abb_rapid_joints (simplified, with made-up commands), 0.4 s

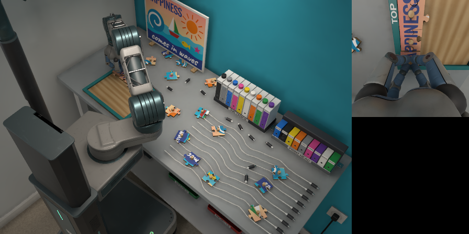R joints 35 -92 50 69 0 60 -72, 462 318 41, 0 0 -100, -63 78 0, 6, tips 0 -12 157, 13 0 157, 0 13 158, -13 0 157. Torso joints 563. Base. Camera -429 -682 1270, 51 37 -77, 60 -80 1
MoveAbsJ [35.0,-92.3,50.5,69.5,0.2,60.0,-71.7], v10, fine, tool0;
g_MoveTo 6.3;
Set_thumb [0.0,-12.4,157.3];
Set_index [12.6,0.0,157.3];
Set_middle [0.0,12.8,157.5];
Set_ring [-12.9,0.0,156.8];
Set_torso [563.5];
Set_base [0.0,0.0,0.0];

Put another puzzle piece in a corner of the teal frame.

MoveAbsJ [34.9,-92.2,51.4,69.7,0.2,58.9,-71.7], v30, fine, tool0;
g_MoveTo 0.0;
Set_thumb [0.0,-2.5,153.2];
Set_index [-3.0,0.0,148.1];
Set_middle [1.0,-3.3,148.5];
Set_ring [1.1,0.0,148.8];
Set_base [0.1,0.0,0.0];
